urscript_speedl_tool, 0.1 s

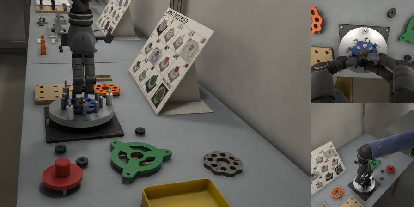R -174 349 836, 0 100 0, 31 0 -95, 23, tips 0 -24 158, 15 21 160, -15 21 160. Base. Camera 450, 3 41 91, 100 -8 0

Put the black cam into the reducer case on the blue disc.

speedl(in_tool([0.000, -0.003, 0.033, 0.00, 0.00, 0.09]), a=5)
rq_move(241)
set_thumb([0.000, 0.000, 0.000])
set_index([0.000, 0.000, 0.000])
set_middle([0.000, 0.000, 0.000])
set_base([0.000, 0.000, 0.00])
